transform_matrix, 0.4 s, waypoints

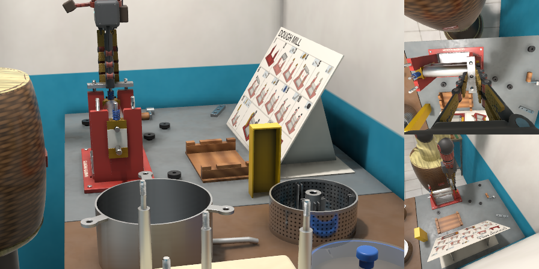R 360 62 194, -1 0 -100, 11 99 0, 19. Camera 126 -1412 523, 28 91 -30, 95 -30 -1
matrix: -0.994 0.109 -0.006 0.360 0.109 0.994 0.000 0.062 0.006 -0.001 -1.000 0.194; gripper: 0.019

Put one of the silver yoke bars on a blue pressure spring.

matrix: -0.994 0.109 -0.004 0.359 0.109 0.994 0.000 0.061 0.004 0.000 -1.000 0.185; gripper: 0.010
